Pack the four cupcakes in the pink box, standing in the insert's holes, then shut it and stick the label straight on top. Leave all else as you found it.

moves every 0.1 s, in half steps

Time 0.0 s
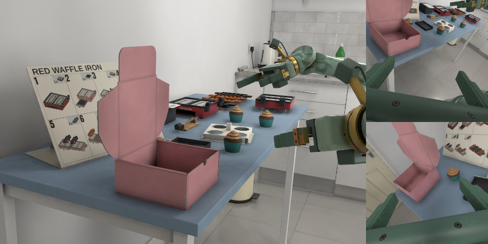C514 R549543536415532458462518591110e663532531 L555548408478536591597496525110e622506316

R500500500500500500460
R521494519501500498460
R550488547501502492460
R569482567502502488479
R571478572501502487500 L502498501
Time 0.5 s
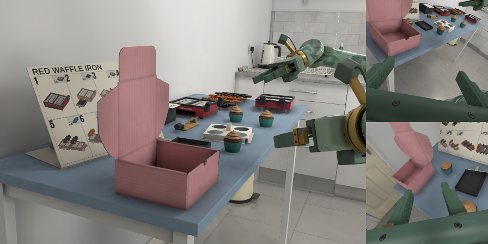C514 R561540547417537459464519591050e670527535 L556548408478536591597496525110e622506316

R562476577502502484500
R551474584504504478500e521452551
R533472588504506474500e504448562
R514472587505506470500e487444574
R492478583508508467500
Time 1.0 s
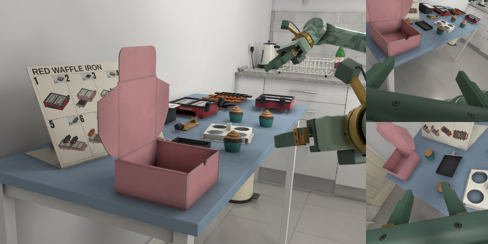C514 R570533569426557465474524593050e675513551 L556548408478536591597496525110e622506316

R476488574511510466500
R462498565512512468500
R454512559512514468500
R451530556513516471500
R448548553514518473500
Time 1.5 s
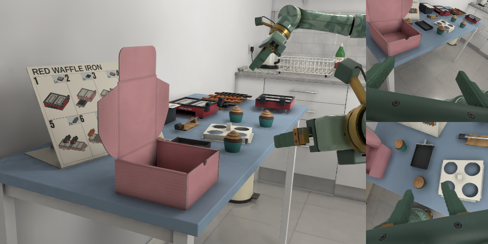C514 R559537587443580479492520598050e660498569 L555548408478536591597496525110e622506316

R452566546517522477500
R461582541517524483500
R473592532515524489500e458530492
R482598525515524495500
R489600517515524499500
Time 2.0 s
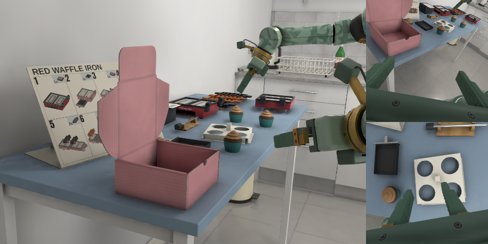C514 R551560597452588503516506598050e646500572 L555548408478536591597496525110e622505316

R498600512515528501500
R500574506512522502500
R501534498
hold
R501502498
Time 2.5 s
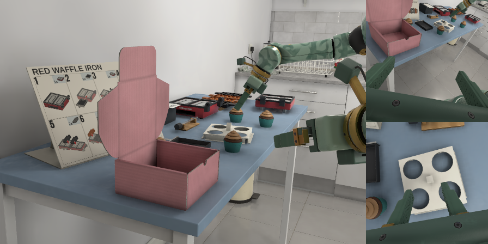C514 R551572599452587514528500596050e644509566 L555548408478536591597496525110e622505316

hold
hold
R490522505
R471558515500498500500
R465574514499496502500
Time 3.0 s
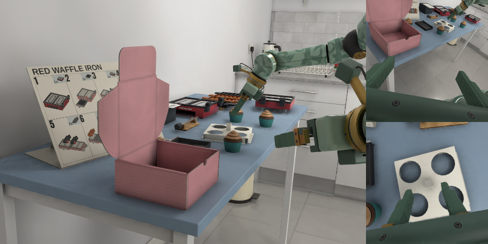C514 R547581601452587513527500596050e639513564 L556548408478536591597496526110e622506316

R470568510
R481558505
R489544500
R494528498
hold
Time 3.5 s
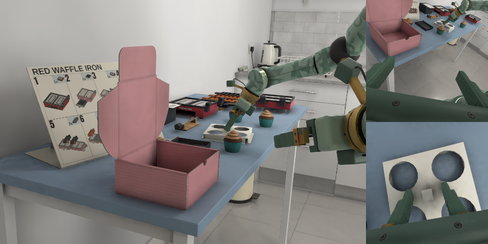C514 R543593602451586513527501596050e627518558 L555548408478536591597496525110e622505316

hold
hold
hold
R501500503500500500460
R499500502500500500460
R500498500500500500471
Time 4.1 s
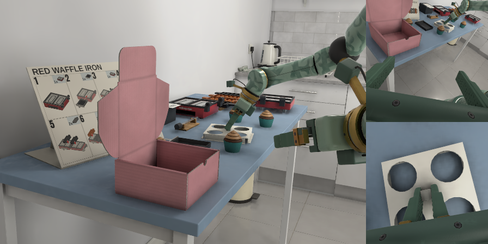C514 R543593603451586513527501596015e626518558 L555548408478536591597496525110e622506316

hold
hold
hold
R498456495500494500500e522490515
R496414483500486500500e540474530
R489412457500476500500
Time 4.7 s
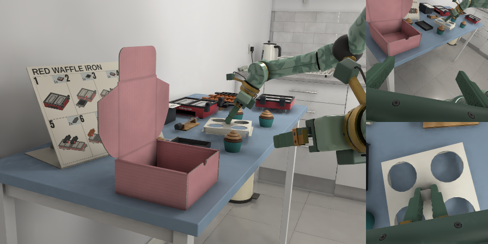C514 R543584601451586511522500598015e631516561 L555548409478536591597496525110e622506316

R482430431498466499500
R476442412498464499500
R473444404498464499500
R473450398497464501500
R473452398497464501500
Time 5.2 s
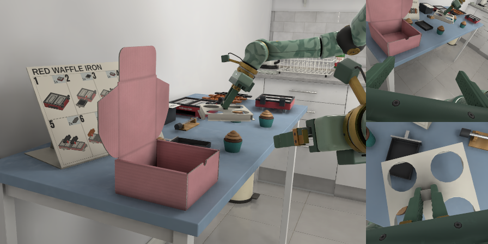C514 R536568578450587496491500600015e634510566 L555548408478536591597496525110e622506316

R475454396498466499500
R476456394498466499500e473500498
R477458393497464501500
R477458393497462501500
R481458394498462499500
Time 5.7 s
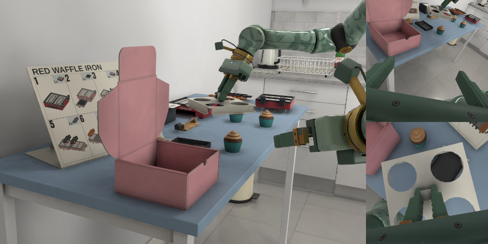C514 R529556550454587479459500591015e626509566 L555548408478536591597496525110e622506316

R484460397498462499500
R485460398497462501500
R487462401497462501500
R489466406500462500500e447502477
R491468411500462500500e445502475
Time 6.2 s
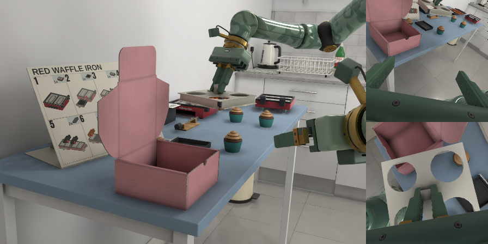C514 R524547523465587465430500571015e613508563 L555548408478536591597496525110e622506316

R493468412498462499500e445498475
R495470417498464499500e448494474
R498480450499478502500
R500492483499492502500
hold
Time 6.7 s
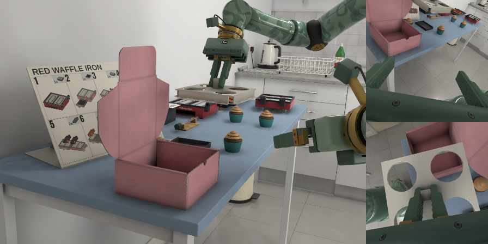C514 R523541506474586457414500552015e602507558 L555548408478536591597496525110e622505316

hold
R499502502 L500500500
R500510500e496494511 L500510500e491500495
R500526500e493496519 L500524500e483508489
R499540502e492508521 L500540500e485522490
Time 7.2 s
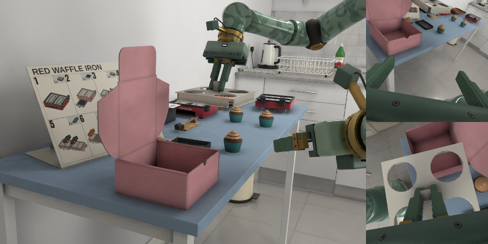C514 R523544507474586457414500552015e602507560 L555551408478536591597496526110e620506315

R500548500e494518517 L500550500e487532495
R500550500e495524513 L500550500e489536496
R502544501e494526510 L502544501e491534496
R502540501501500498500e494526510 L502540501e491532495
R500534500e494526510 L500534500e490528494
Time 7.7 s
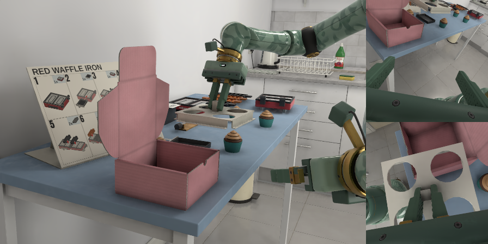C514 R522557507474586457414501552015e600513564 L555564408478536590597496526110e617516314

R500524500500500500500e495522513 L500526500e488522491
Re496506509 Le492508493
R502500501
hold
hold
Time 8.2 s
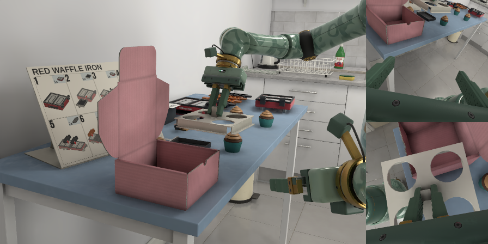C514 R522560507474586457414500552015e600515566 L555567408478536590597496526110e616518313

hold
R473506475500488500500
R453510454500480500500
R464508465502486501500
R488502487
